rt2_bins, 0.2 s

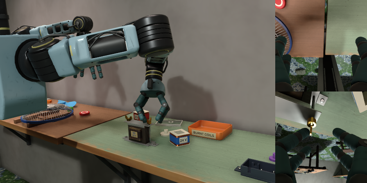R 374 -319 104, -43 -20 -88, 41 -91 0, 38, tips 19 -27 131, 19 27 131, -19 27 131, -19 -27 131. L 440 79 227, 0 0 -100, 0 -100 0, 112, tips 19 66 131, 19 -66 131, -19 -66 131, -19 66 131. Base. Camera -332 -894 367, 73 65 -18, 65 -75 -6

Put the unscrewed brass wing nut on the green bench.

0 128 133 128 128 128 128 168 128 128 128 128 128 128 128 128 128 128 128 128 128 128 128 128 128 128 0 128 128 128 128 128 128 128 128 128 128 128 128 128 128 128
